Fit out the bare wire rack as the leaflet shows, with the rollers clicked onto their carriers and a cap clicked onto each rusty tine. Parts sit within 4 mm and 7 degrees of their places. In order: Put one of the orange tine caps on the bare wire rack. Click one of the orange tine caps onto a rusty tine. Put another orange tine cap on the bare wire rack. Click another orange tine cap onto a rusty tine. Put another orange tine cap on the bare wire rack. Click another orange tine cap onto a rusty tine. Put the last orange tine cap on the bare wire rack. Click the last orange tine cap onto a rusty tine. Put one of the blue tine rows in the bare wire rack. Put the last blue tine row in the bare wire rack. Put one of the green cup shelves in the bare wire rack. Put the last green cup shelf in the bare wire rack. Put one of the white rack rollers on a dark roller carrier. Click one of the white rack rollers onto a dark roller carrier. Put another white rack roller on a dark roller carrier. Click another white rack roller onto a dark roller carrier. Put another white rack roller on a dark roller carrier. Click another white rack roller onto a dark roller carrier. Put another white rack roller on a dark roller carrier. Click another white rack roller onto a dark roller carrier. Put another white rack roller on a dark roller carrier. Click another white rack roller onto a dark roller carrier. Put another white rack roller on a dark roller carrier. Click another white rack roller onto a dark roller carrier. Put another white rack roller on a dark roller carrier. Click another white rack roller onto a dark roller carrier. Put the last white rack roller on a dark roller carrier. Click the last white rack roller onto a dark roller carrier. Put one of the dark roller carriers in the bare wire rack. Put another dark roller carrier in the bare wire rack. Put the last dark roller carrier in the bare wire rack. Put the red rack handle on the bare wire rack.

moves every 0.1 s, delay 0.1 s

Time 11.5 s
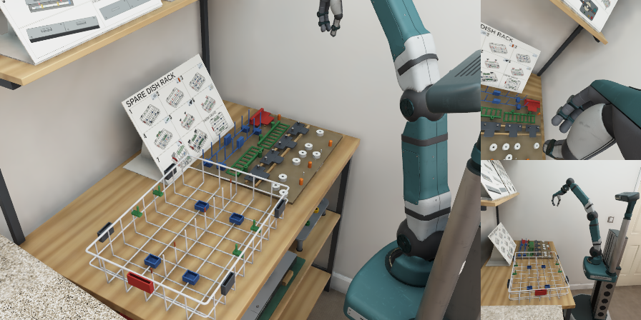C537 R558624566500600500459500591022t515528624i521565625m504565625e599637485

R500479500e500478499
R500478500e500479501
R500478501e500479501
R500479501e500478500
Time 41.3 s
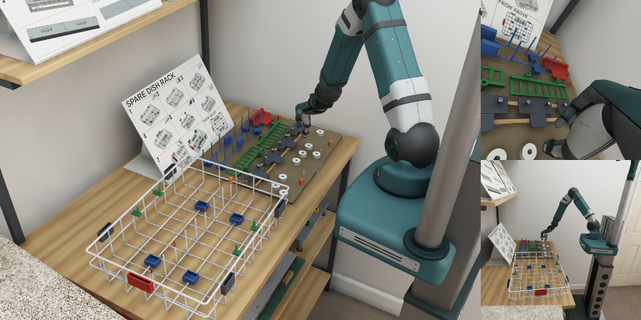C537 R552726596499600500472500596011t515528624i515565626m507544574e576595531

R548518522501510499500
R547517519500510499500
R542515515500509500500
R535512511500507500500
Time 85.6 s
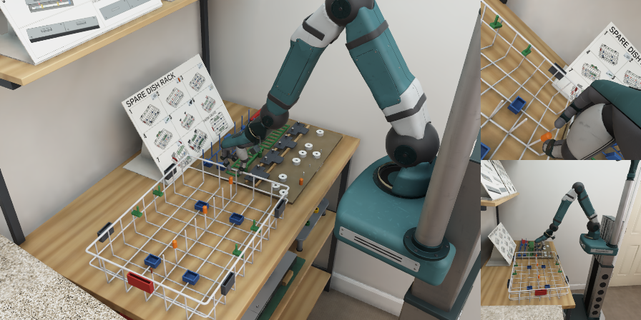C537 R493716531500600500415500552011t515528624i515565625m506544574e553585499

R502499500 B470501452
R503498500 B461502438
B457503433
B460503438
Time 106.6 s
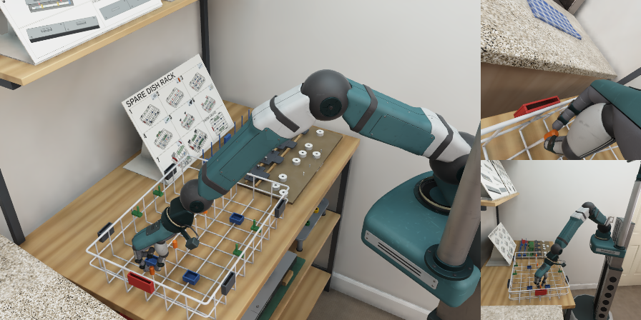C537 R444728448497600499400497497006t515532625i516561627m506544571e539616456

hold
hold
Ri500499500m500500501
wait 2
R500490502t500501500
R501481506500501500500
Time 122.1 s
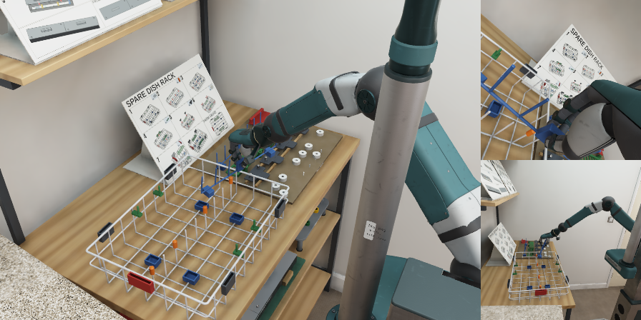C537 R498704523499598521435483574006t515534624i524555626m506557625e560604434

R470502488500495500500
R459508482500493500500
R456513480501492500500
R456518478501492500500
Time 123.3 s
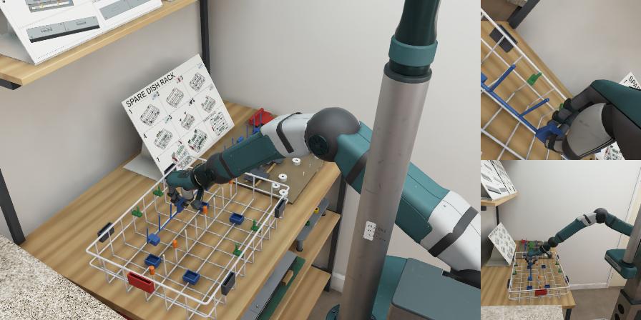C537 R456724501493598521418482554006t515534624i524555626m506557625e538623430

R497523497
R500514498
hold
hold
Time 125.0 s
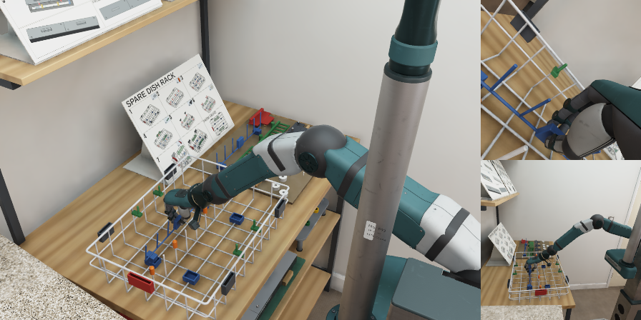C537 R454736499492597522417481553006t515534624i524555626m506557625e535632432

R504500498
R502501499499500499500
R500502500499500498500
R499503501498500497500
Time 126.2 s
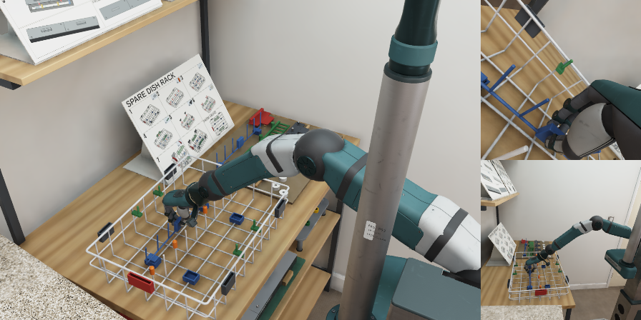C537 R454738499498599517416489553006t515534624i524555626m506557625e534634432

R499500502498500497500
R499500502498500497500
R499500502498500497500
R499500501498500497500
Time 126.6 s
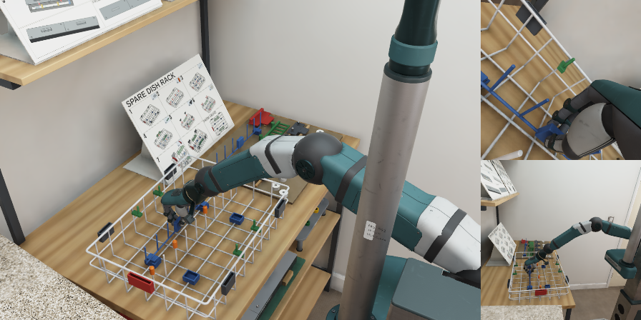C537 R454738500502599514415495553006t516534625i524555626m506557625e534637432

hold
R500499500
R500499500
hold
Rt503516495i498491497m500493497
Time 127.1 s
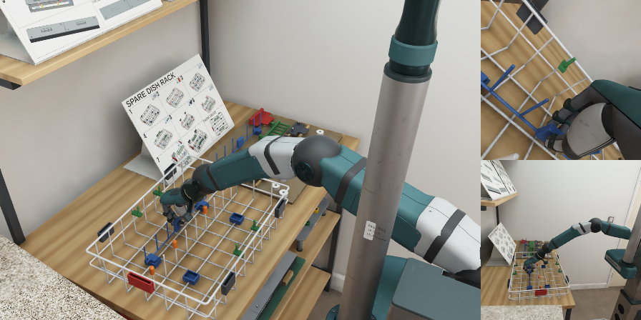C537 R453738500504599512415497553006t516534625i524555626m506556625e534638433

Rt501506499i499497499m500498499
Rt500499500i500501500m500501500
Rt500497500i500503500m499503500
Rt500495500i500505500m500505500
Rt500494499i501511499m500507499
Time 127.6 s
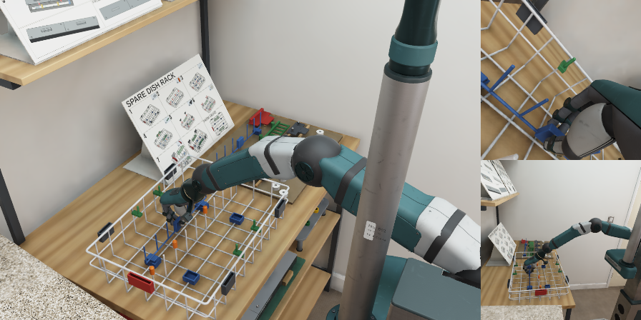C537 R453738500504599512415497553012t515531625i525557626m506559626e534638433

Rt500498499i499507499m500505500
hold
Ri499500500
Rt500501500
Ri500499500
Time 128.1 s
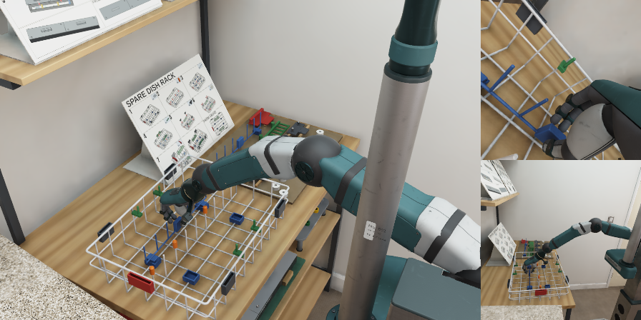C537 R453738500504599512415497553021t515529624i524565625m506565625e534638433

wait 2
R500486500t500499500i500501500m500501500
R498471500499501500500
R491459497497503501500
R483457494494505502500
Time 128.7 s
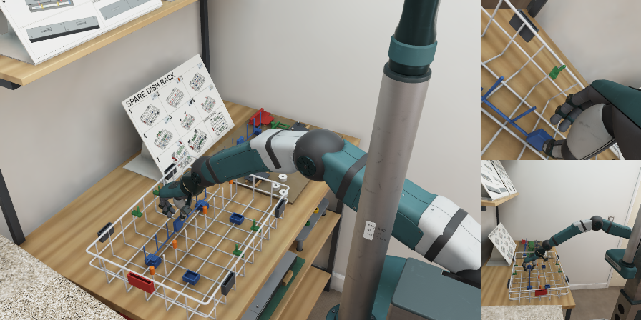C537 R453731500504599511416497554022t515528624i524565625m506565625e534634432

R477462493493507503500
R477472493493507503500
R486485496496504502500
R494495498498502501500
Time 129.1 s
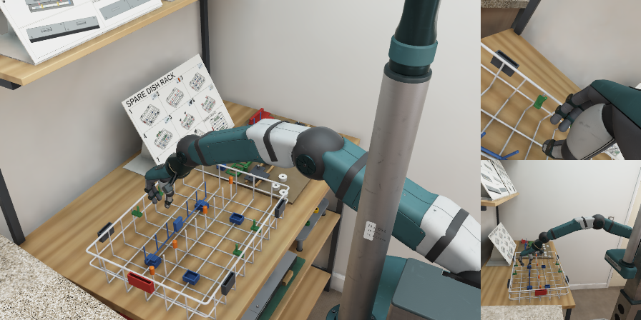C537 R444717497501600502421499561022t515528624i524565625m506566625e533632430

hold
R500500499500500500500
hold
B504500500
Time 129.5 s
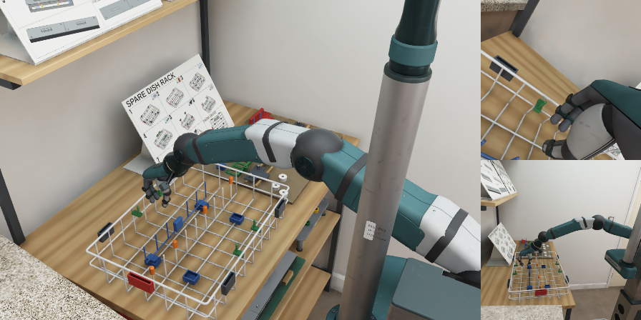C537 R443716496500600501421500562022t515528624i524565625m506566625e533632429

B511500501
B520500501
B528500501
B536500501
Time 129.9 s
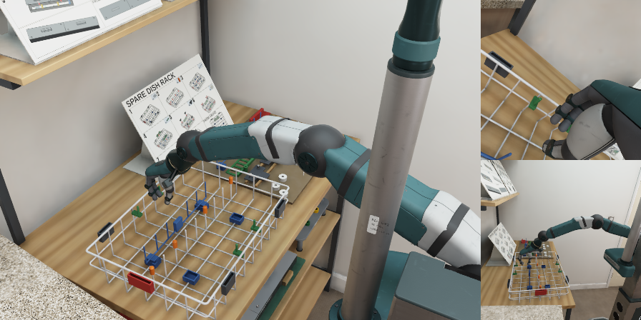C537 R446716500500600501421500561022t515528624i524565625m506566625e535632433

B544500501
B551500502
B557500502
B562500503
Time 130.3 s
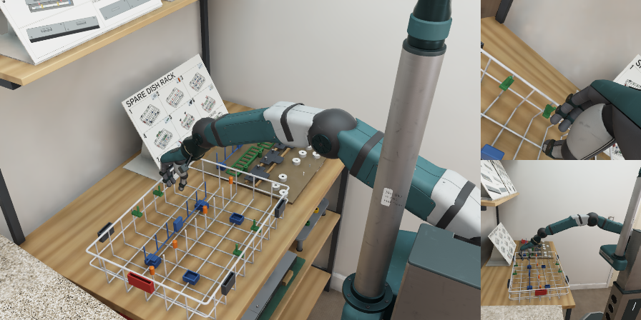C537 R454716516500600501421500561022t515528624i524565625m506566625e543632447

B566500503
B570500504
B573500505
B575500505
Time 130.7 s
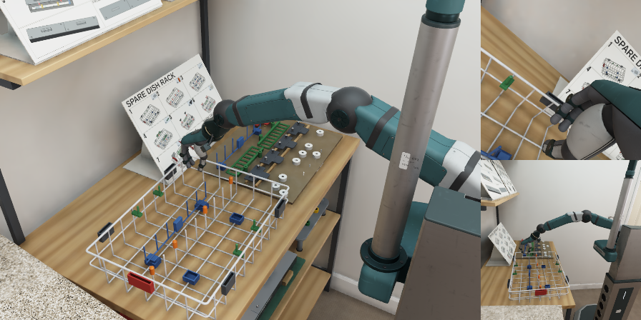C537 R466716539500600501420500560022t515528624i524565625m506566625e555632470

B576500504
B576500504
B574500505
B572500505
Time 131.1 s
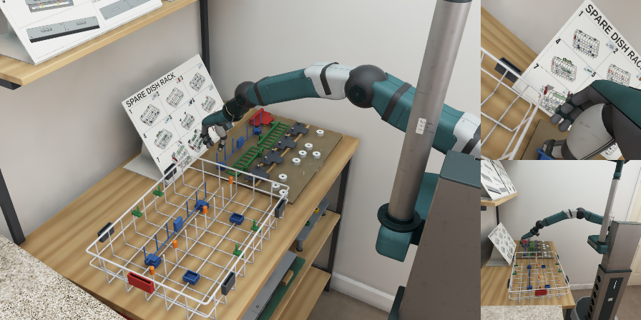C537 R480716565500600501419500559022t515528624i524565625m506566625e569632497

B568500504
B564500504
B559500504
B554500503
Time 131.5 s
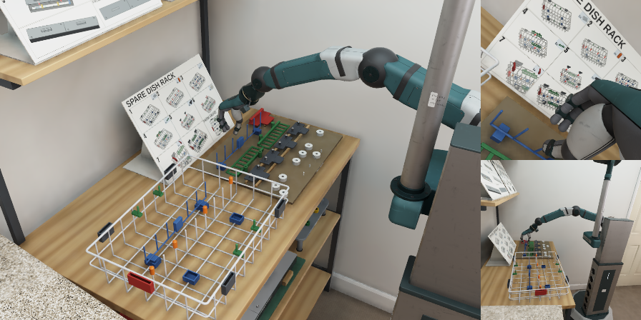C537 R491716587500600501419500558022t515528624i524565625m506566625e582632521

B548500503
B541500502
B533500502
B524500501
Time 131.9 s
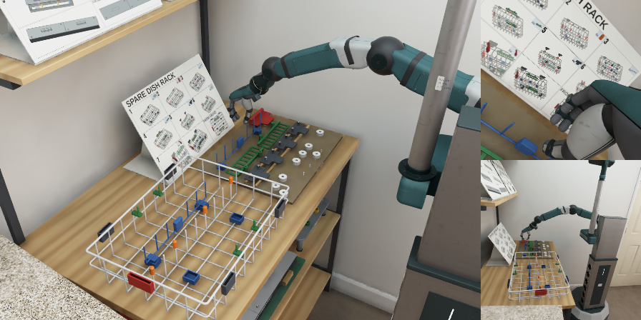C537 R498716602500600501418500558022t515528624i524565625m506566625e590632539

B516500501
B508500500
hold
hold
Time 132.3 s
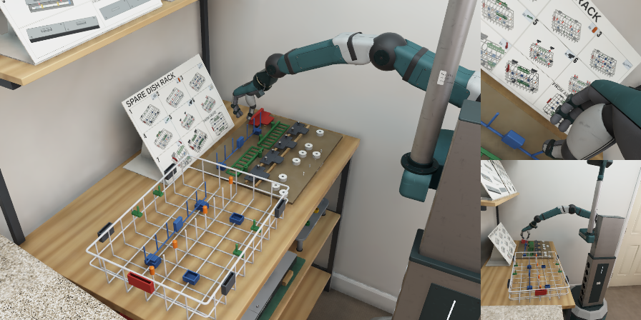C537 R501716608500600501418500557022t515528624i524565625m506566625e594632545

R496511493500499500500
R493523487
R492528483499498500500
R492524485
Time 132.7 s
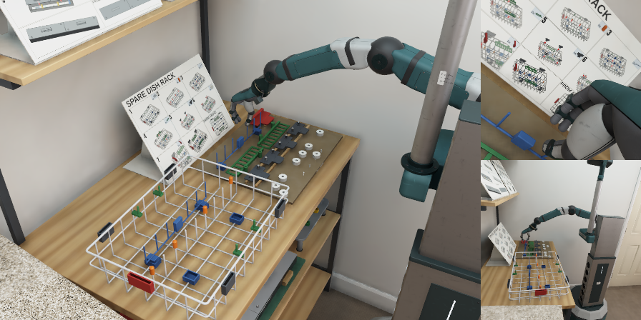C537 R499722604500600500417500556022t515528624i524565625m506566625e592635545

R495514490
hold
hold
hold
hold
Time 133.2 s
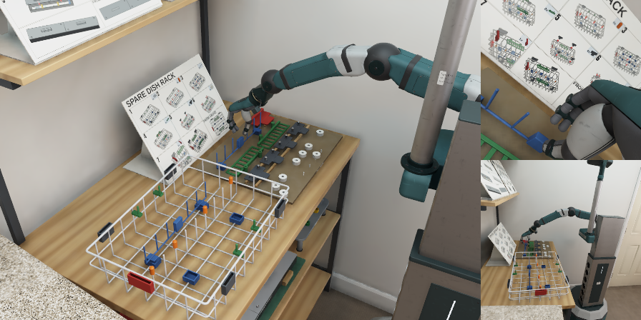C537 R498727601500600500417500556022t515528624i524565625m506566625e591638544

R500510500
R500520501
R501526501
R501523501
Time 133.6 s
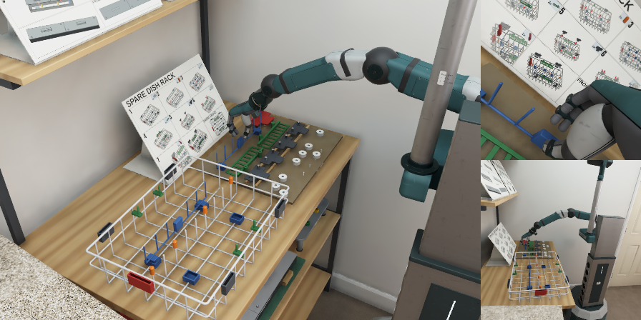C537 R497733601500600500417500556022t515528624i524565625m506566625e590641544

R501514500
R500504500
hold
hold
Rt500505500i500495500m500495500
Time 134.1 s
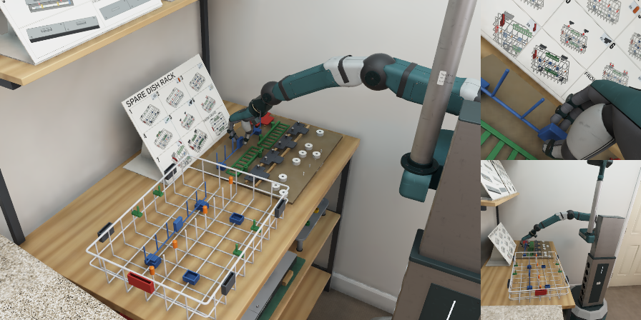C537 R498738601500600500417500556022t515528624i524565625m506566625e590646544

hold
Ri500495500m500495500
Rt500504500i500495500m500495500
R500500500t500504500i500495500m500494500
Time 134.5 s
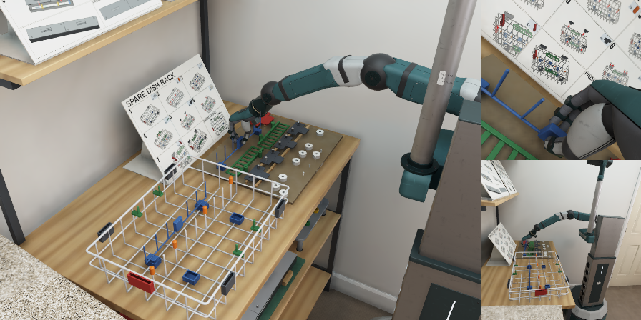C537 R498738601500600500417500556013t515532624i524561625m506561626e590646544

Rt500504500i500495500m500494500
Rt500501500i500499500m500498499
Rt500508497i499497498m500496497
Rt501516494i498494497m500493496
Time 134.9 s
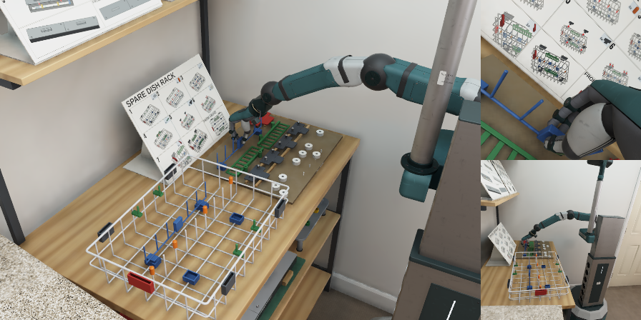C537 R498737602500600500417500556009t515533625i524557626m506558626e590646544

Rt502521492i498491496m500491495
Rt502519493
Rm499490495
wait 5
R501499501
hold
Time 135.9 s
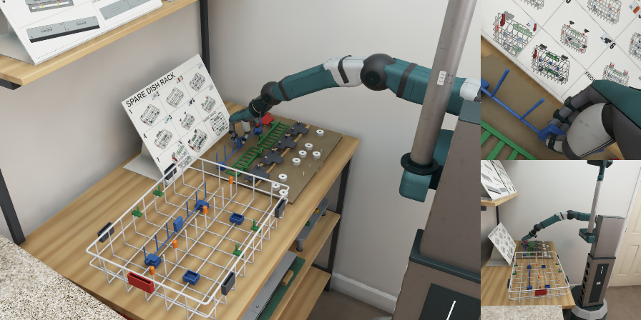C537 R498738602500600500417500556007t515535624i524556625m507557625e590646544

R500499500
hold
R500498499
R501489500
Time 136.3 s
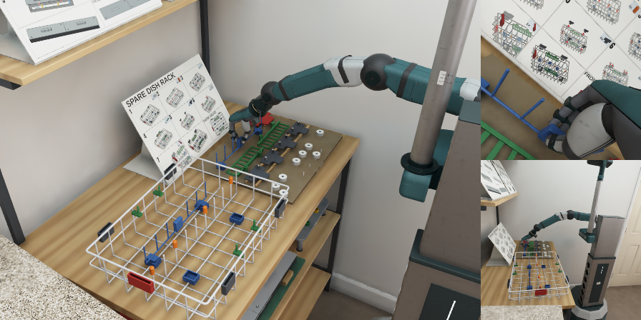C537 R498738602500600500417500556007t515535624i524556625m507557625e590646544

R501480500
R500475500
R500477500
R500485500
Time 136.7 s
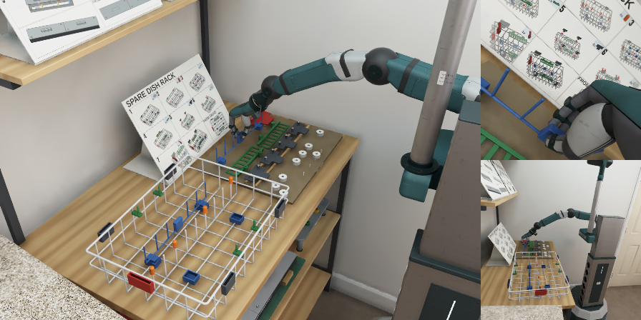C537 R498731602500600500417500556006t515535624i524556625m507557625e590641544

hold
hold
R500499500
R502497499
R508488497501500502500
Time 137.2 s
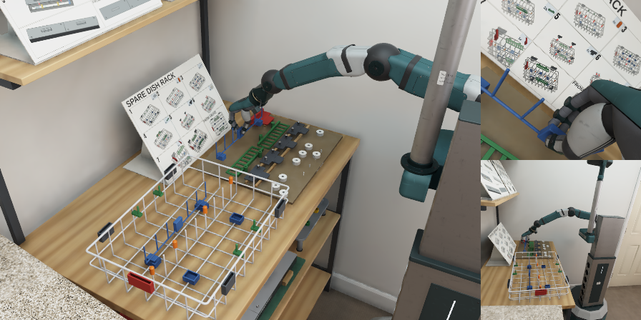C537 R498728602500600500417500556006t515535624i524556625m507557625e591639544

R516479494503500503500
R523470491503501505500
R526466489503501505500
R526465489503501505500
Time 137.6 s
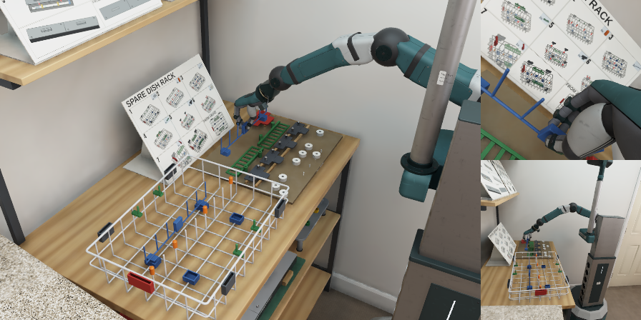C537 R503720600496600503417495556006t515535624i524556625m507557625e594625542

R524467490503501504500
R521472491502501503500
R517478493501501502500
R510488496501500501500
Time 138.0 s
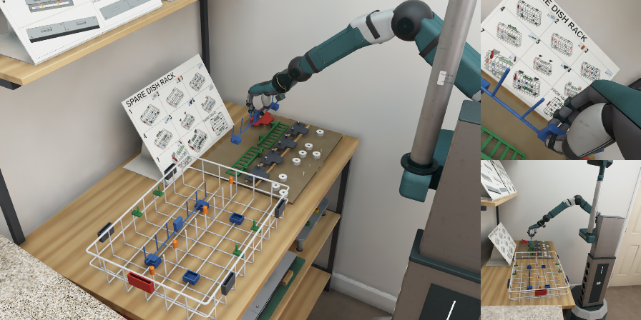C537 R513707596489599508419487557006t515535624i524556625m507557625e603607537

hold
R500500500500500500500
hold
R501499500
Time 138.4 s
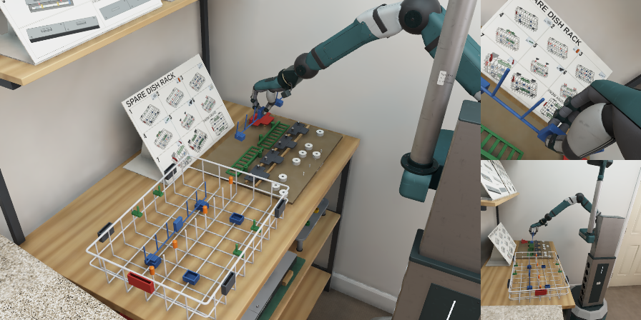C537 R515704595488599509419485557006t515535624i524556625m507557625e605604536

B495500501
B486500501
B475500502
B465500502
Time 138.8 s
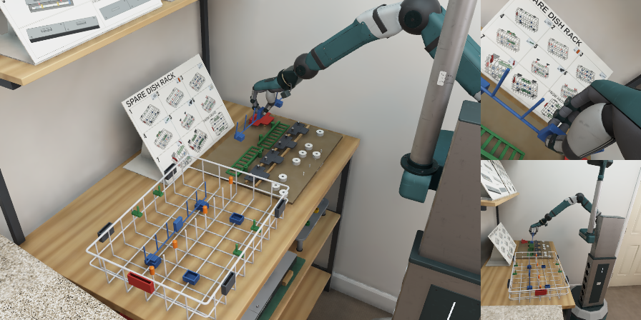C537 R514704593488599508419485557006t515535624i524556625m507557625e604604534

B456500503
B447500503
B440500504
B435500504
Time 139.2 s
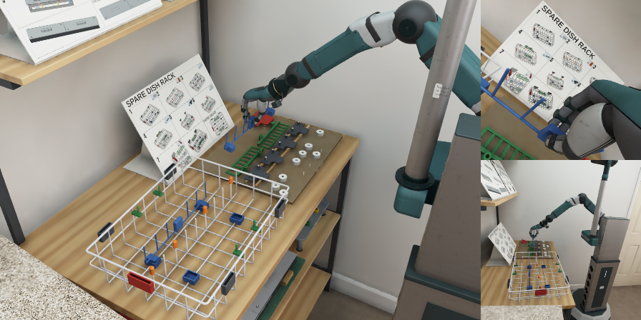C537 R507704579488599508419485556006t515535624i524556625m507557625e596604518

B431500505
B428500505
B428500505
B429500505
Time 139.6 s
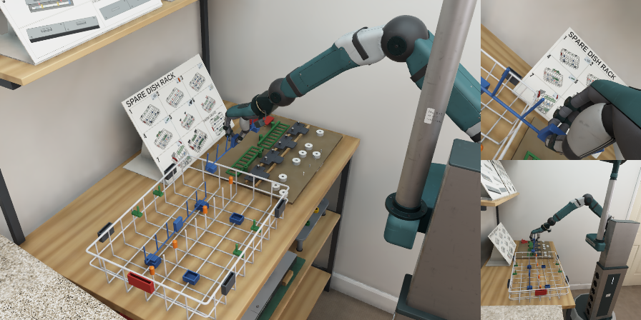C537 R492704550488599508418485555006t515535624i524556625m507557625e583604493

Rt503519493i499492497m499491496 B431500505
B435500504
B441500504
B449500504
